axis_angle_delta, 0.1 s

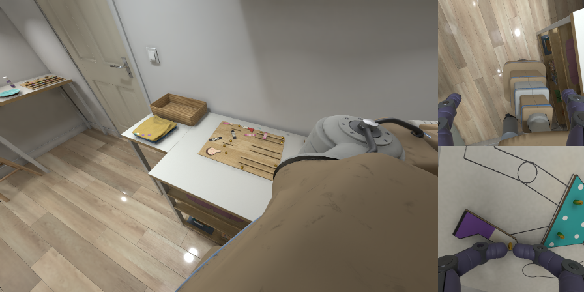R -180 -674 18, 0 0 -100, 54 -84 0, 6, tips 0 -12 130, 0 10 131. L 384 142 410, 0 0 -100, 0 -100 0, 126, tips 0 75 146, 0 -74 147. Base. Head -50 45. Camera 69 -65 585, 45 -54 -71, -77 -64 0

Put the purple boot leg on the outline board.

right position: 0.1 0.0 0.1; gripper: 1.9; thumb: 0.0 -0.5 0.0; index: 0.0 0.7 0.0
base: 0.0 0.0 0.0
head: 0.2 0.0
